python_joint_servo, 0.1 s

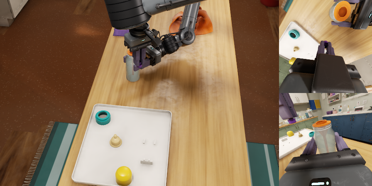R joints 22 25 -99 73 53 15 -134, 402 15 85, 70 71 0, 71 -70 0, 58. L joints 81 27 -109 113 -71 -16 123, 359 102 171, 0 0 -100, -79 -62 0, 12. Torso joints 686. Camera 235 1058 947, 9 -71 -70, -99 -13 0
right.servo_j([0.378, 0.441, -1.733, 1.278, 0.917, 0.254, -2.341])
right.gripper.move(0.058)
left.servo_j([1.416, 0.465, -1.905, 1.967, -1.244, -0.282, 2.145])
left.gripper.move(0.012)
torso.move(0.686)

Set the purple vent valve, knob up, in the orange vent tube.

right.servo_j([0.380, 0.446, -1.735, 1.289, 0.915, 0.248, -2.344])
right.gripper.move(0.052)
left.servo_j([1.478, 0.336, -1.913, 1.888, -1.238, -0.200, 2.244])
left.gripper.move(0.008)
torso.move(0.685)
